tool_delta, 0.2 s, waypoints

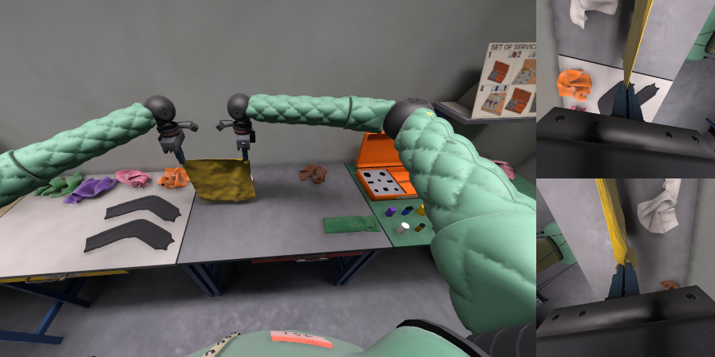R -93 459 594, 0 100 0, -8 0 100, 2. L -350 458 572, 0 100 -1, 8 -1 -100, 2. Base. Head -5 44. Camera 1581, 0 70 71, 100 0 0

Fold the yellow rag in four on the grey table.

R500500500500500500498 L500501501500500500498 B500500500
